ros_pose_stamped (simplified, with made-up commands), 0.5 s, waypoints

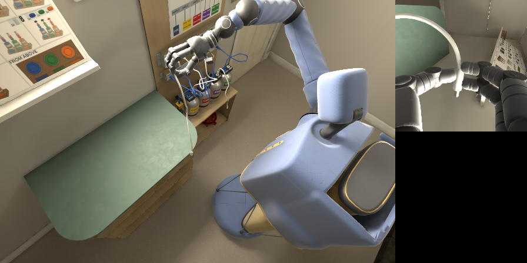R 617 219 1379, 17 89 -43, 7 42 90, 6, tips 0 -19 160, 15 8 161, -15 11 161. Base. Camera 135 549 1950, 33 -35 -88, -67 -74 5
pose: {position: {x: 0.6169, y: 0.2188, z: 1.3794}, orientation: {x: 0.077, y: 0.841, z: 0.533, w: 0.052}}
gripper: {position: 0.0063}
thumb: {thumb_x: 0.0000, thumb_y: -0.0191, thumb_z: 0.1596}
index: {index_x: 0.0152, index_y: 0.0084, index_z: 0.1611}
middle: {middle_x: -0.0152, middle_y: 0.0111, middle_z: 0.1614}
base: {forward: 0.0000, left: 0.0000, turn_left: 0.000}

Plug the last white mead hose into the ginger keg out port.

pose: {position: {x: 0.6169, y: 0.2206, z: 1.3791}, orientation: {x: 0.077, y: 0.841, z: 0.533, w: 0.052}}
gripper: {position: 0.0000}
thumb: {thumb_x: 0.0000, thumb_y: 0.0004, thumb_z: 0.1476}
index: {index_x: 0.0152, index_y: -0.0071, index_z: 0.1511}
middle: {middle_x: -0.0152, middle_y: -0.0064, middle_z: 0.1514}
base: {forward: -0.0001, left: -0.0046, turn_left: 0.000}
